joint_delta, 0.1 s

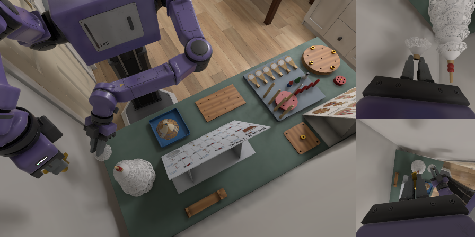R joints 143 -2 15 42 24 -122 -66, 601 -205 588, 9 -17 -98, -88 -47 0, 10. L joints 79 2 94 91 -112 -70 65, 486 -221 297, 45 -55 -70, 77 64 0, 15. Torso joints 816. Camera 768 14 973, -38 10 -92, 39 92 -6

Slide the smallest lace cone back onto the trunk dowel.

R501500500503498504498490 L552508548478581455483485 T501
